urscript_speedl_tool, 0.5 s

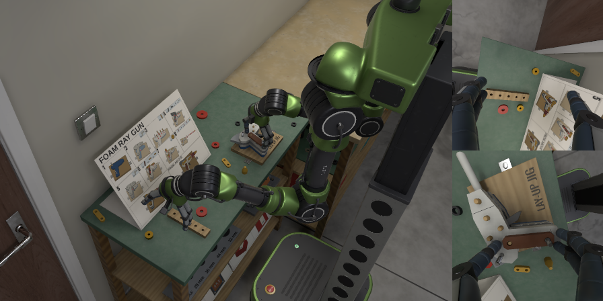R 154 1200 1193, 1 100 0, 68 -1 -73, 85, tips 0 -51 145, 12 53 147, -12 49 146. L -147 1104 767, -26 97 3, -89 -25 39, 126, tips 0 74 146, 12 -73 146, -12 -73 146. Base. Camera 1281, 2 73 68, 100 -3 0

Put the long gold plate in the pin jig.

speedl(in_tool([0.000, 0.000, -0.044, 0.00, 0.00, 0.00]), a=5) # right
rq_move(80) # right
set_thumb([0.000, 0.000, 0.000]) # right
set_index([0.000, -0.006, 0.000]) # right
set_middle([0.000, 0.000, 0.000]) # right
speedl(in_tool([0.000, 0.000, 0.000, 0.00, 0.00, 0.00]), a=5) # left
rq_move(1) # left
set_thumb([0.000, 0.000, 0.000]) # left
set_index([0.000, 0.000, 0.000]) # left
set_middle([0.000, 0.000, 0.000]) # left
set_base([0.000, 0.000, 0.000])
